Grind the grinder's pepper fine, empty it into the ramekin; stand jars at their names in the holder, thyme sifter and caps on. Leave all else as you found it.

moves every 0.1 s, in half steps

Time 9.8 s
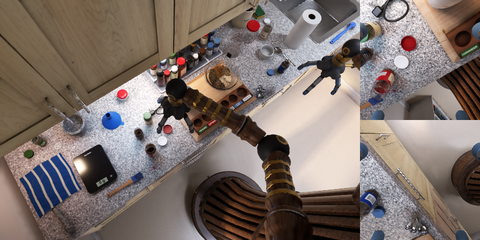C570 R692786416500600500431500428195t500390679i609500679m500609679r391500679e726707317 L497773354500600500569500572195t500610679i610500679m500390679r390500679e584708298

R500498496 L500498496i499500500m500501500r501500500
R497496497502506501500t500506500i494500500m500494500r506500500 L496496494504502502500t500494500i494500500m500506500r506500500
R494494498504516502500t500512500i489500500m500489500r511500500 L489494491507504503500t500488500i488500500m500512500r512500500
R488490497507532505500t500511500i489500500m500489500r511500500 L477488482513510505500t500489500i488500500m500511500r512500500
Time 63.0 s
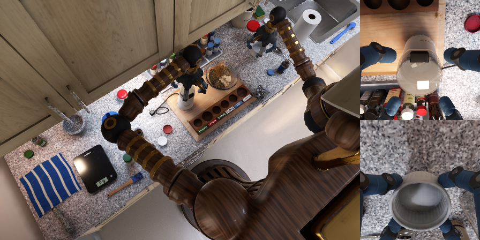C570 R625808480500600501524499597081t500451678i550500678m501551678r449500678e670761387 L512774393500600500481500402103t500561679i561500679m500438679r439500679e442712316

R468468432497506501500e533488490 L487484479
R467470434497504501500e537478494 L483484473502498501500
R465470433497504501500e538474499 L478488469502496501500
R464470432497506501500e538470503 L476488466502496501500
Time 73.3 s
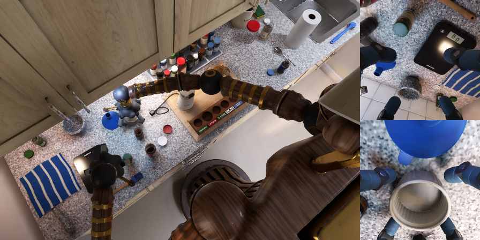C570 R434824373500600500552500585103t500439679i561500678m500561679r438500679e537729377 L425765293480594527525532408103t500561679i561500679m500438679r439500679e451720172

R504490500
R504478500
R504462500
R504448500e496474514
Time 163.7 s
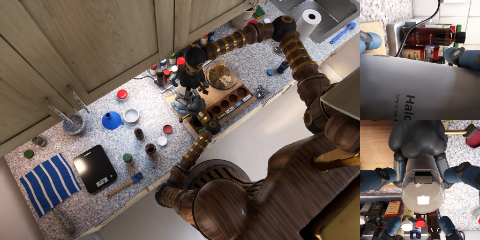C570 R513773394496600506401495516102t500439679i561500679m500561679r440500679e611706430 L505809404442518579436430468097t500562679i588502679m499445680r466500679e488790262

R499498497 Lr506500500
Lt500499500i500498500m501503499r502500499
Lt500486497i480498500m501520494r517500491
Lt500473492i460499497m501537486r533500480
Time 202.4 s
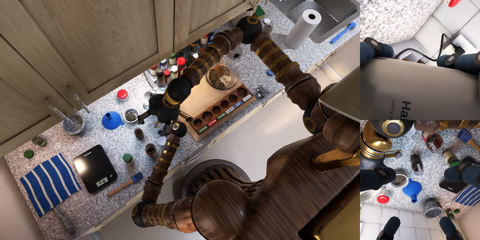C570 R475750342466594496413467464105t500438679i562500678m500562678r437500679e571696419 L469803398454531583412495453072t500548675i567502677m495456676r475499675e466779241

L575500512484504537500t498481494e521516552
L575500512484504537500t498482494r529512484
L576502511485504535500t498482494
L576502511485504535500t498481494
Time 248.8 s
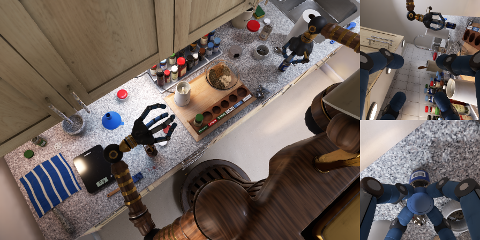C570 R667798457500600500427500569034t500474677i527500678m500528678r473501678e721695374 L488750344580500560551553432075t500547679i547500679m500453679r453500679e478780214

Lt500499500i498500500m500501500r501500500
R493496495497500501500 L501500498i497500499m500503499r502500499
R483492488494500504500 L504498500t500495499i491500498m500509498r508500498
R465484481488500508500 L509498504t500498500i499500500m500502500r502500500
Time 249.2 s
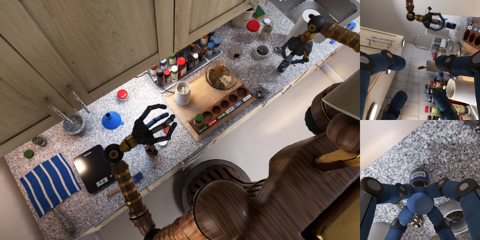C570 R664797456498600496427501569034t500474677i527500678m500528678r473500678e720695375 L489750345580501560551553432067t500544678i542500678m500458678r457500678e478781214

R449478472482500512500 L515500506t500496499i494500499m500506499r506500499
R432472465475500518500e485506524 L518500510t500501501i503500501m500497501r498500501
R422468458473502523500e481510529 L519498512
R417464454472502525500 L521498513
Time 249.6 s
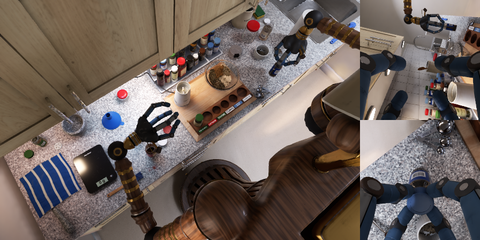C570 R651792449486597481428503569034t500474677i527500678m500528678r473500678e718696379 L492750347580500560551553432068t500544679i543500679m500457678r457500678e479782215

R418464452474502526500 L521500513
R420466453476502527500e489530511 L523500512
R421466451477502529500e491532507 L523498512
R421464451479502530500t500528483i459503472r541496472e493534501 L521498513
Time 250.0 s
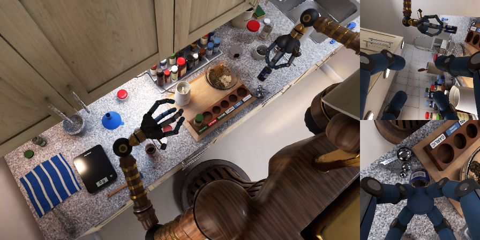C570 R630784437465586463428501570034t500474677i527500678m500528678r473500678e716702381 L498750352580500560551553432069t500544679i544500679m500456679r456500679e480783218

R422466449479502528500 L521500513
R422466449481502529500 L521500513
R422466449481502529500 L521498513
R422466449482502527500e489548495 L521498511
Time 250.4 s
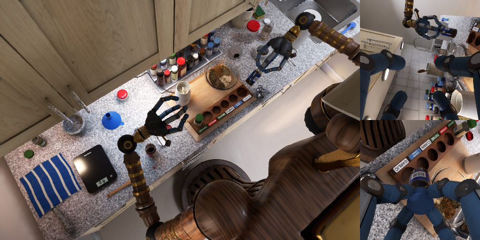C570 R613776426449572453430496571034t500474677i527501678m499528678r473500678e714711379 L503750355580500560551553432069t500544679i544500679m500456679r456500679e480784220

R420466448484502528500e488544497 L521500511
R419466450485502526500e486546496 L522500514
R419466450485500526500e482554497 L522498514
R419468450485500526500e481550498 L521498511
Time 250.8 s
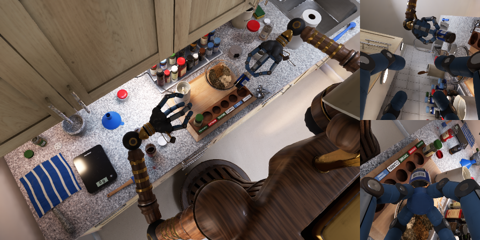C570 R595769416436555446431491572034t500474677i527501678m499528678r473500678e712721378 L508750359580500560551553432069t500544679i544500679m500456679r456500679e481785223

R421468451485502526500 L521500513
R421468451485502524500 L521498513
R421468451485502524500e471558496 L521498511
R421468451484502523500i460501472m501459472e468556497 L519500510
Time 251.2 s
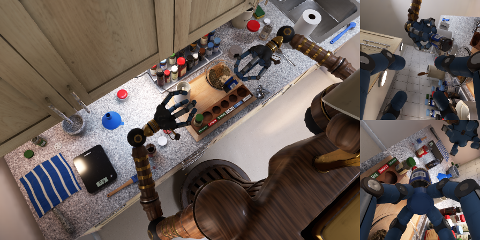C570 R577761406428537442434487574034t500474677i527501678m499528678r473500678e707732378 L512750362580501560551553432069t500544679i544500679m500456679r456500679e482786225

R421470451483502525500e465562496 L518500510
R421470451483502525500e460568492 L512500507
R421468451482502527500e457572488 L509498504
R426470453485502526500e456568486 L504498500
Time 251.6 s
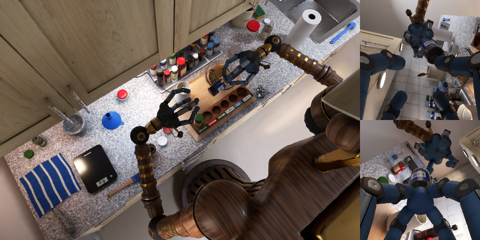C570 R559754396422515439437485576034t500474677i527501678m500528678r473500678e699746376 L515750364580501560551553432069t500544679i544500679m500456679r456500679e482786227

R435474459485504524500e458564482
R451480468488504519500
R469488476491502511500
R484492487495502507500
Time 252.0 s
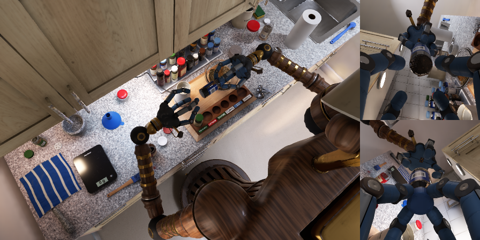C570 R550750390420501440440485579034t500474677i527501677m500528678r473500678e692756373 L515750364580500560551553432069t500544679i544500679m500456679r456500679e483787227

R494496493498500504500
hold
hold
hold
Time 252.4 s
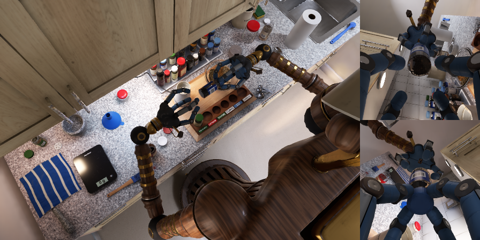C570 R549750390420500440440484579034t500474677i527501677m500528678r473500678e691757373 L515750364580500560551553432069t500544679i544500679m500456679r456500679e483787227

hold
R502500496
Rm502459472r541498471
R499500497
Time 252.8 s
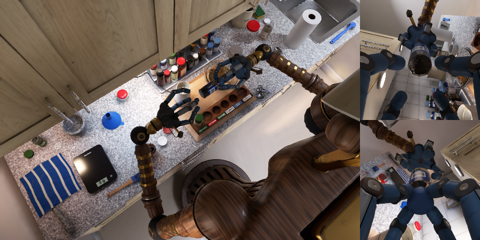C570 R550750390420500440440484579034t500474677i527501678m500528678r473500678e691757372 L515750364580500560551553432069t500544679i544500679m500456679r456500679e483787227

hold
hold
hold
hold
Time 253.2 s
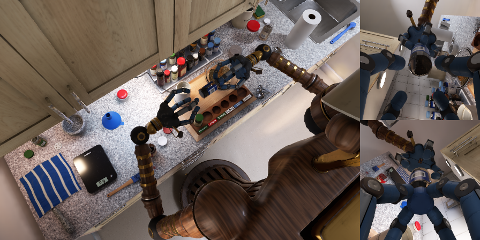C570 R549750390420500440440484579034t500474677i527500678m500528678r473500678e691758373 L515750364580500560551553432069t500544679i544500679m500456679r456500679e483787227

L504500500
L511500505
L523498512
L531498520
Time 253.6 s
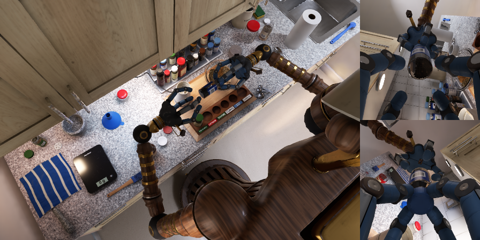C570 R549750390420500440440484579034t500474677i527500678m500528678r473500678e691758373 L518750367580500560551553432069t500544679i544500679m500456679r456500679e483787229

L541500526
L545500528
L544498525
L534498521
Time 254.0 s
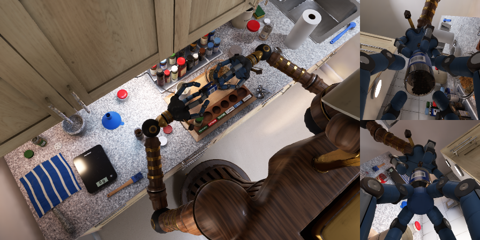C570 R549750390420500440440484579034t500474677i527500678m500528678r473500678e691758373 L528750373580500560551553432069t500544679i544500679m500456679r456500679e485789235

L522498514
R500498496 L515500506
hold
hold
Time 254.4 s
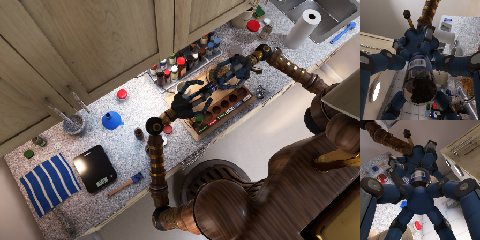C570 R549750390420500440440484579034t500474677i527500678m500528678r473500678e691758372 L530750375580500560551553432069t500544679i544500679m500456679r456500679e486789237

hold
Lt500497500i497500500m500502500r502500500
Lt500494500i495500500m500505500r504500500
Li495500500r504500500
Lt500494500i495500500m500505500r504500500
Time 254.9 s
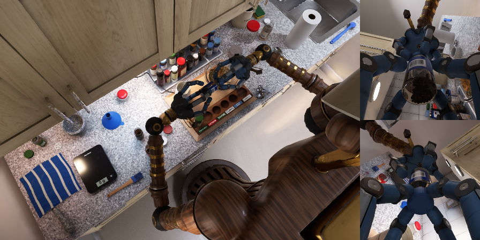C570 R549750390420500440440484579034t500474677i527500678m500528678r473500678e691758372 L530750375580500560551553432059t500539679i539500679m500460679r459500679e486789237

Lt500494500i495500500m500505500r504500500
Lt500494500i495500500m500505500r504500500
Lt500494500i495500500m500505500r504500500
Lt500494500i495500500m500505500r504500500
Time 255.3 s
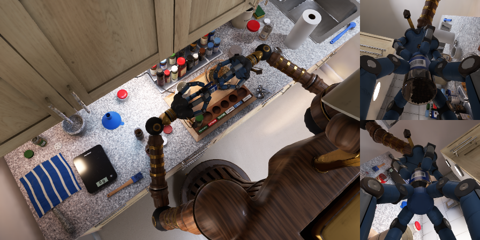C570 R549750390420500440440484579034t500474677i527500678m500528678r473500678e691758372 L530750375580500560551553432047t500532679i534500679m500465679r464500679e486789237

Lt500497500i495500500m500505500r504500500
Lt500500499i495500500m500500499r505500500
Li499500500m500500499r505500500
Lr505500500
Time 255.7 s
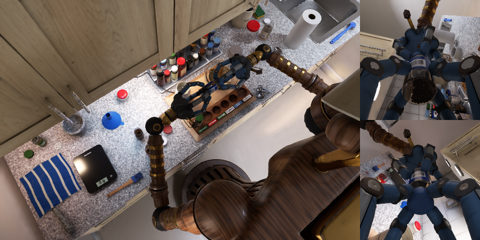C570 R550750390420500440440484579034t500474677i527500678m500528678r473500678e691758372 L530750375580500560551553432047t500532679i531500680m500465679r468500679e486789237

Lt500492497i489500495m500511496r508500496
Lt500480491i472500486m500528487r524500487
Lt500470483i458500473m500541475r538500475
Lt500469481i456500470m500544472r541500472
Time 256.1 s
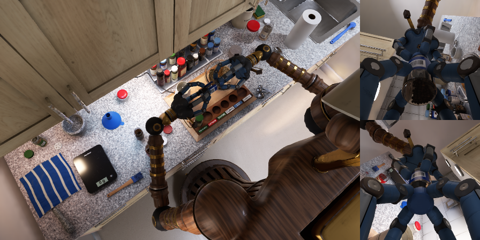C570 R549750390420500440440484579034t500474677i527501678m500528678r473500678e691758372 L530750375580500560551553432042t500529678i530500679m500467678r470500678e486789237

Lm500543472
hold
hold
hold
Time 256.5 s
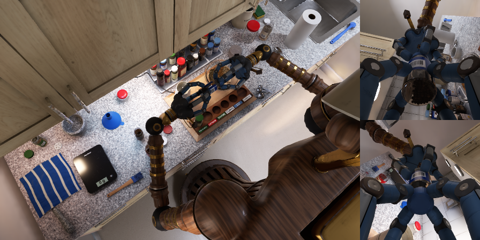C570 R549750390420500440440484579034t500474677i527501678m500528678r473500678e691758372 L530750375580500560551553432042t500529678i529499678m500467678r470500678e486789237

R502498496493500495500 L499500497507500505500
R502498496485500489500 L499500497515500511500
R499498497472500479500t500527483r541496471 L499500497528500521500
R499498497461500470500e516460529 L499500497541498531500
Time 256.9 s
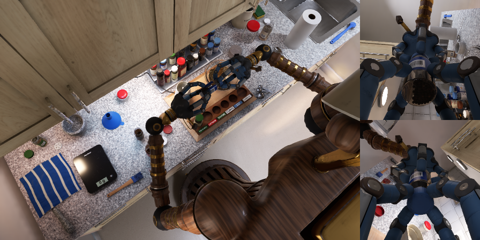C570 R549750390420499440440504580034t500474677i527500678m501528678r473501678e692755374 L530750376580500560544569442041t500528678i529498678m499467678r470501678e487790238

R500498496449500461500 L499500497553498540500
R500496496441500455500 L499498497559500545500
R500496496437500454500e517438542 L499498497562500548500
R500498496437500454500e512450533 L499500497562500548500
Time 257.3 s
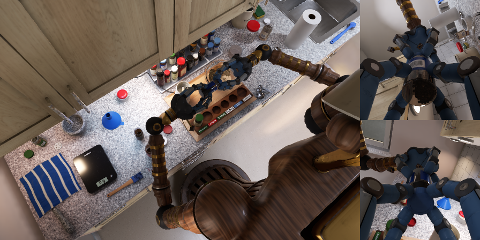C570 R549750390420500440451557566034t500474677i527500678m501528678r473500678e697743382 L530750376580500560515597480041t500528678i529498678m498467678r470502678e490791239

R499498497438500452500e504470521 L499500497563500546500
R499498497438500452500e500488511 L497500497565500547500
R500498496437500454500e497502503 L499498497564498549500
R500498496437500454500e496508498 L499498497562498548500
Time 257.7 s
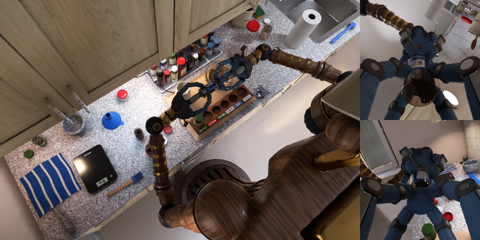C570 R549750390420500440478593529034t500474677i527500678m501528678r473501678e698739384 L530751376580500560479594527041t500528678i529498678m498468678r470502678e493792240

R501498498444500459500e496506498 L499498497556500541500
R499498497454500465500e495510496 L499498497546500535500
R499498497467500475500i459505472m497459472r540494472 L499498497533500525500
R500498496478500484500 L498498495522500516500
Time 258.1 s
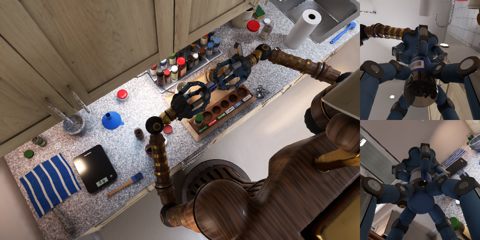C570 R549750390420500440500600499034t500474677i528497678m505527677r475503677e697740384 L530751376580500560460575553040t500528677i526494677m492468678r468506678e495793241

R502500496489500491500i458508472m494459472r539491473 L500500496512500507500
L500498496
Ri458510471m493459472r539490473
hold
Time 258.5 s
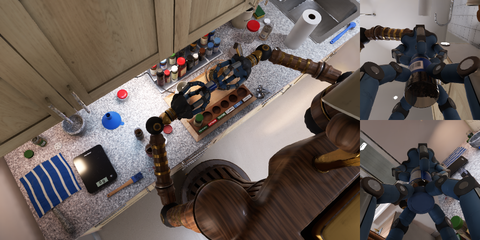C570 R549750390420499441502600497034t500474677i528497678m505527677r475503677e698739384 L530751376580500560459573554039t500528677i525493677m489469677r467507678e495793241

L498498495
Ri458511471m492459472r539489472
hold
hold
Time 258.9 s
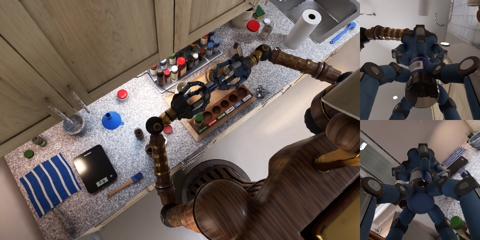C570 R549750390420499441502600497034t500474677i528498678m503527678r474502677e698739384 L530751376580500560459573554039t500527677i524492676m488469677r467508678e495793240

hold
R502498496497498497500 L498498495505500504500i463508474
R500498496494498493500 L498498495507500505500
Ri458512471m492459472r539488472 L497498497508500506500
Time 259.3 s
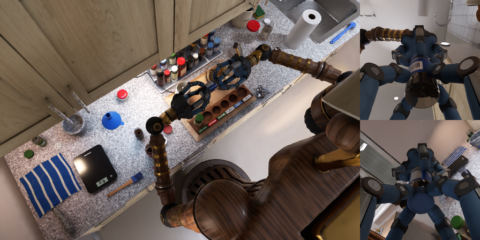C570 R549750390420500440503600495034t500474677i528498678m503527678r474502677e698738384 L530751376580501561458572555039t500527677i523491676m487469677r467509678e495793240

R501500498494498493500 L497498497508500506500
R501500498492498492500e497504501 L500498496508502506500
R502500496 L500498496509502504500
R502500496495498496500 L498498495507500503500
